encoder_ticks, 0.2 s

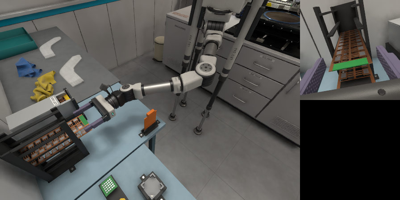R joints -21 80 96 71 17 -39 78, 1048 -217 1034, 97 -24 -2, -24 -97 -1, 88. Torso joints 688. Base. Camera 1168 184 1519, -56 -37 -74, -56 83 1
1812,2953,3139,2857,2245,1610,2932,88,688,0,0,2048

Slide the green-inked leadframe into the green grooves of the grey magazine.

1827,2952,3136,2831,2249,1621,2927,88,688,0,0,2048
